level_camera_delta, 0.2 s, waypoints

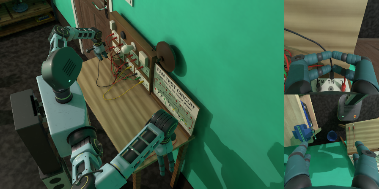R 82 945 481, 0 100 0, -39 0 92, 112, tips 19 -66 131, 19 66 131, -19 66 131, -19 -66 131. L -258 1334 1424, 9 100 5, -53 0 85, 0, tips 19 6 108, 19 -6 108, -19 -8 108, -19 9 109. Base. Camera 1382, 1 77 63, 100 -2 0

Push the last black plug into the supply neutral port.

R500500500 L521504514501500500500t500499499i500502499m500503498r500496498 B500500500
